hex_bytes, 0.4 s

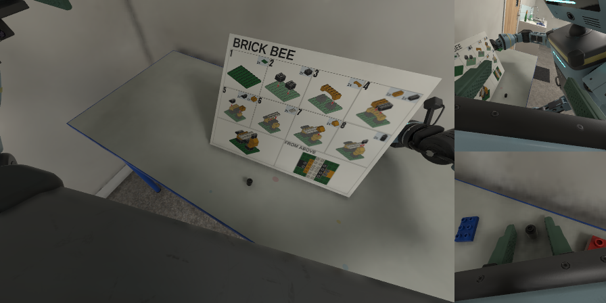R 487 430 389, -9 54 83, 99 -1 11, 43. L -251 82 241, 92 7 -39, -39 0 -92, 110. Base. Camera 452, 0 84 54, 100 0 0

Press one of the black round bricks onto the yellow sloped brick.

800800800800800800F85800800800800800800000800800800
